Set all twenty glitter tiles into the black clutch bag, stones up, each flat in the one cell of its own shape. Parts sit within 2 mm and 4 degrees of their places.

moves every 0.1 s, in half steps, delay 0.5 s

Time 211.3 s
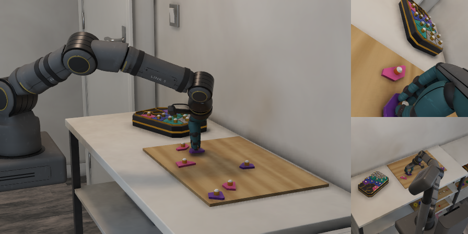C514 R514616643500600500502500600005t513529604i518545605m503549605e441547611

R462484654500564500500t500504499i500498499e452436577
R462494657502566499500
R462498657502566499500i500499500
R462498657502566499500
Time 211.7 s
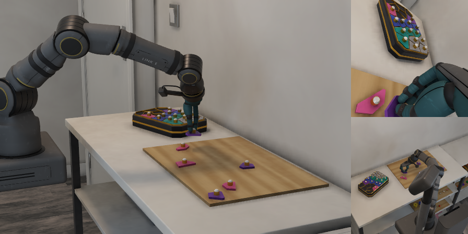C514 R510606658500600500524500597003t513530604i518543604m503549605e434535616

R462498657502564499500
R464496655502564499500e463494625
R465494654502562499500e464508627
R465494654500564497500e463522630
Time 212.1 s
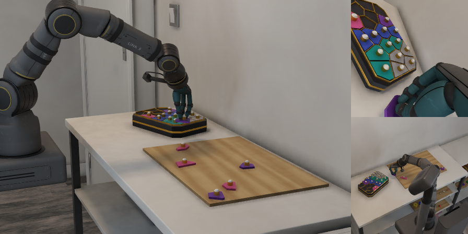C514 R505605681500600499554501584003t514530604i518542604m504549605e429527626

R465496654500564497500
R466498649499562496500
R472500634499556496500
R476504610497546497500
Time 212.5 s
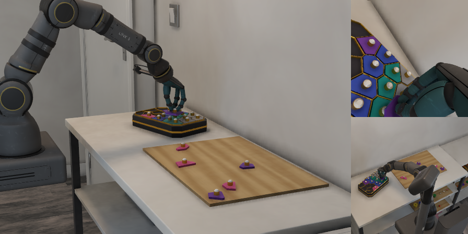C514 R498605709498600500583501556002t514530604i517541604m504548605e421523650

R482510579499534498500
R488514548499522498500
R493510523t498504499m500495498
hold
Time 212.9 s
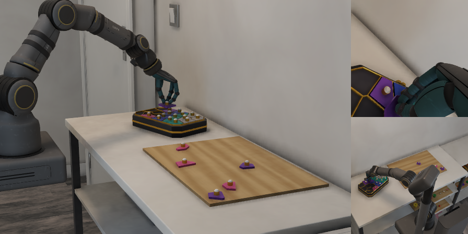C514 R492605734499600501597501525002t514530604i517541604m504548605e417531671

R501500502502502499500t498502500m500496499
R502500499i500501501m500497499
hold
R500500497500500500500i500501500
